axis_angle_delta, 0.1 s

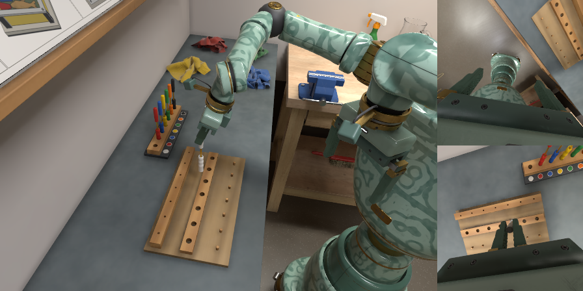R 503 -351 1052, 28 -19 -94, -57 -82 0, 13. L 348 -2 1200, 0 0 -100, 0 -100 0, 110. Base. Camera 737 230 1587, -33 -67 -67, -91 41 4

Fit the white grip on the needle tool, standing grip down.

right position: 2.0 -4.0 0.1; rotation: -0.25 -0.48 -0.84 0.1; gripper: 0.0
left position: 0.1 -0.1 -0.1
base: 0.0 0.0 0.0
